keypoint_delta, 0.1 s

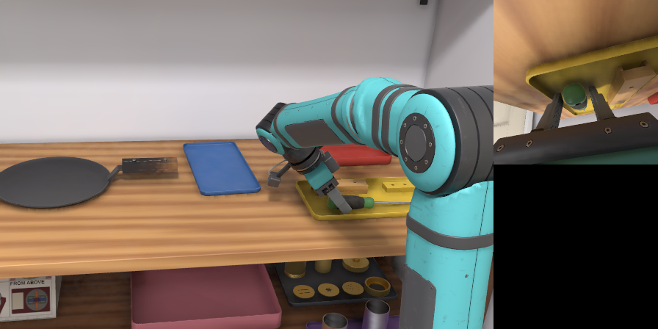R 237 614 1172, 63 76 11, -18 0 98, 46. Camera 636, 2 42 91, 100 -6 0

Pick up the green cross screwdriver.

R500500501500500504502500494
